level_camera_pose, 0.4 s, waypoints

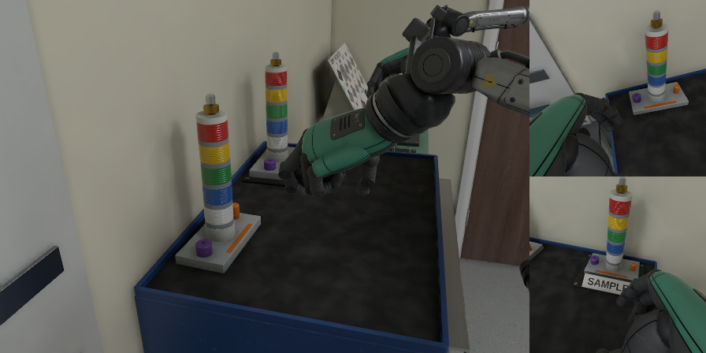R 271 290 1040, -20 87 -45, -91 1 41, 39, tips 15 9 125, 15 84 126, 6 44 74, -10 40 66, -21 39 59. L 79 261 546, 5 91 41, 99 1 -15, 63, tips 15 -8 125, 24 -85 125, 6 -85 125, -10 -40 66, -21 -39 60. Base. Camera 461, -1 41 91, 100 3 0
R568573510480587455409501541039t500500500i500500500m500500500r500500500l500500500 L520565386505591541599501485063t500500500i500500500m500500500r500500500l500500500 B500500500

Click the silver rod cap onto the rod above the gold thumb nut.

R568573510480587455409500541039m500500499 L528572378508587549599500484063
